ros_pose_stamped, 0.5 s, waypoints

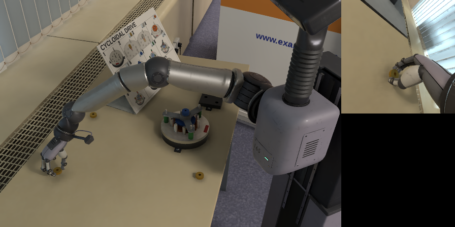R 654 -328 30, 0 0 -100, 96 28 0, 20, tips 13 22 104, 20 55 105, 6 55 105, -8 34 50. Base. Camera 657 584 903, -32 -73 -61, -92 40 0
pose: {position: {x: 0.6544, y: -0.3283, z: 0.0305}, orientation: {x: -0.599, y: -0.800, z: 0.001, w: 0.000}}
gripper: {position: 0.0205}
thumb: {thumb_x: 0.0128, thumb_y: 0.0219, thumb_z: 0.1041}
index: {index_x: 0.0199, index_y: 0.0548, index_z: 0.1055}
middle: {middle_x: 0.0056, middle_y: 0.0552, middle_z: 0.1051}
ring: {ring_x: -0.0081, ring_y: 0.0338, ring_z: 0.0497}
base: {forward: 0.0000, left: 0.0000, turn_left: 0.000}

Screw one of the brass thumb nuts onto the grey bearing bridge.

pose: {position: {x: 0.5879, y: -0.2563, z: 0.0689}, orientation: {x: -0.401, y: -0.916, z: 0.000, w: -0.001}}
gripper: {position: 0.0054}
thumb: {thumb_x: 0.0136, thumb_y: 0.0322, thumb_z: 0.1016}
index: {index_x: 0.0197, index_y: 0.0493, index_z: 0.1042}
middle: {middle_x: 0.0054, middle_y: 0.0496, middle_z: 0.1032}
ring: {ring_x: -0.0081, ring_y: 0.0348, ring_z: 0.0477}
base: {forward: 0.0001, left: -0.0001, turn_left: 0.001}
